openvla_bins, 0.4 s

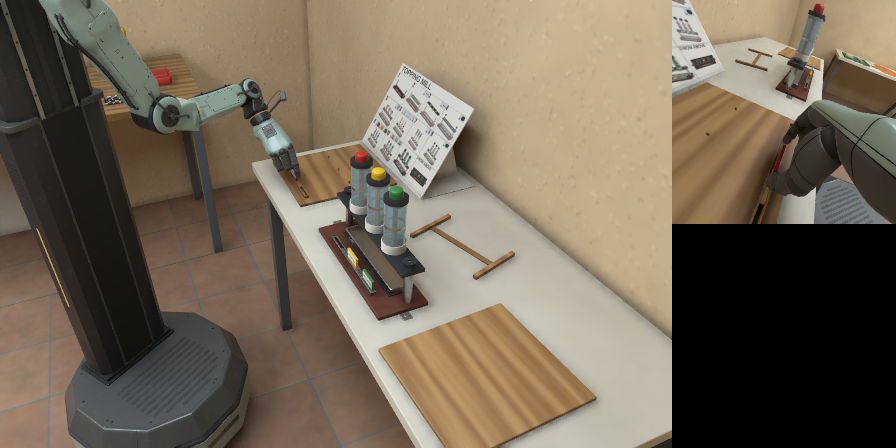R -134 -176 1713, 31 71 64, 38 52 -76, 37, tips 19 18 149, 20 94 150, 8 52 89, -13 49 80. Base. Camera 898, -2 -82 -58

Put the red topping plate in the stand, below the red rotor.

128 133 131 128 128 128 59 128 130 128 128 124 128 128 128 128 128 128 128 128 128 128
